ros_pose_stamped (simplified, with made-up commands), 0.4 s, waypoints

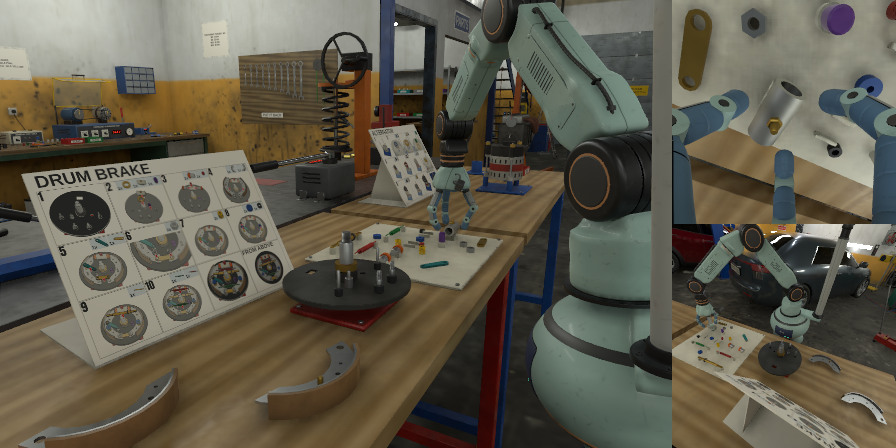R 349 -399 44, 0 0 -100, 100 0 0, 62, tips 0 -39 147, 34 19 147, -33 20 147. Base. Camera -9 787 355, 49 -83 -25, -86 -51 -1
pose: {position: {x: 0.3493, y: -0.3986, z: 0.0441}, orientation: {x: 0.708, y: 0.706, z: -0.002, w: 0.001}}
gripper: {position: 0.0616}
thumb: {thumb_x: 0.0000, thumb_y: -0.0389, thumb_z: 0.1468}
index: {index_x: 0.0338, index_y: 0.0194, index_z: 0.1468}
middle: {middle_x: -0.0334, middle_y: 0.0196, middle_z: 0.1468}
base: {forward: 0.0000, left: 0.0000, turn_left: 0.000}

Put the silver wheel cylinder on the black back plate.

pose: {position: {x: 0.3497, y: -0.3986, z: 0.0373}, orientation: {x: 0.708, y: 0.706, z: -0.002, w: 0.001}}
gripper: {position: 0.0599}
thumb: {thumb_x: 0.0000, thumb_y: -0.0364, thumb_z: 0.1468}
index: {index_x: 0.0313, index_y: 0.0178, index_z: 0.1468}
middle: {middle_x: -0.0314, middle_y: 0.0181, middle_z: 0.1467}
base: {forward: -0.0002, left: -0.0001, turn_left: 0.000}
